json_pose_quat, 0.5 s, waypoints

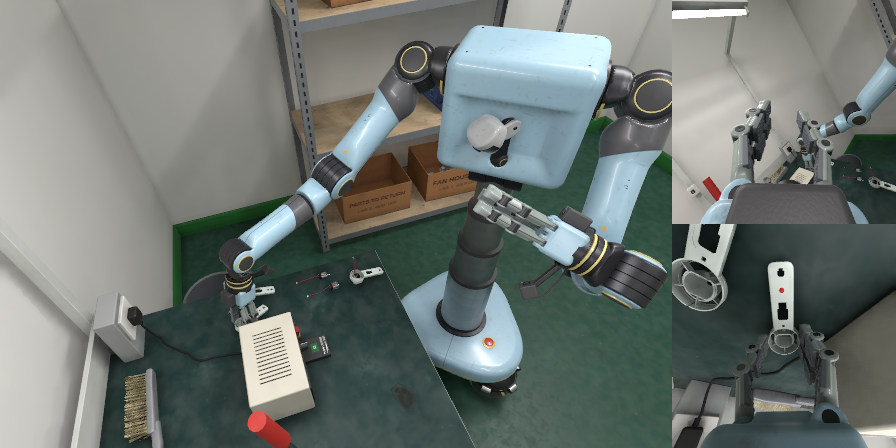R 621 -487 28, 25 -5 -97, 17 99 0, 39. L 466 24 525, -5 -95 30, -83 -13 -54, 35. Camera 967 66 942, -60 -38 -70, -47 88 -8
{"right": {"position": [0.621, -0.487, 0.028], "rotation": [0.130, 0.085, 0.988, -0.012], "gripper": 0.039}, "left": {"position": [0.466, 0.024, 0.525], "rotation": [0.394, 0.259, -0.530, 0.705], "gripper": 0.035}}

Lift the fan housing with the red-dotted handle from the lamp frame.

{"right": {"position": [0.622, -0.486, 0.036], "rotation": [0.130, 0.085, 0.988, -0.014], "gripper": 0.030}, "left": {"position": [0.467, 0.024, 0.521], "rotation": [0.404, 0.263, -0.528, 0.699]}}
